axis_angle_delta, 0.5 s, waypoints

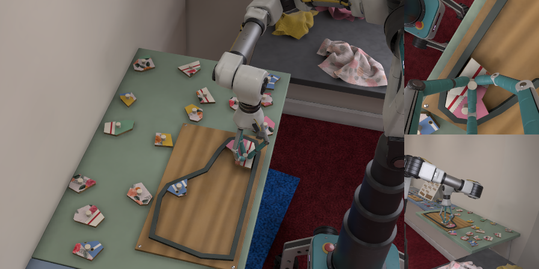R 402 -49 40, 0 0 -100, 100 -5 0, 10, tips 0 -10 199, 11 6 199, -9 6 199. Base. Camera 378 1156 1420, 9 -67 -73, -99 -13 1

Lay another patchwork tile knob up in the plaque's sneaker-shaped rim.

position: -0.3 -0.3 -1.0; rotation: 0.21 -0.86 -0.46 0.4; gripper: 0.0; thumb: 0.0 0.2 0.0; index: -0.4 -0.1 -0.1; middle: 0.3 -0.2 0.0
